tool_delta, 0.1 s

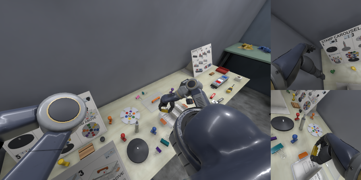R 194 544 388, -5 99 -16, -96 -1 26, 23, tips 15 19 124, 15 70 125, 6 44 66, -10 42 59, -22 41 54. L -491 294 65, -1 100 0, 81 0 -58, 96, tips 15 12 123, 21 -106 124, 4 -106 125, -13 -107 122, -28 -104 102. Base. Camera 668, 0 68 73, 100 0 0

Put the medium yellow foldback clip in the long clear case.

R481470512497501524485t501510499i501491498m500500499r500500499l500500498 L500501500 B500500500
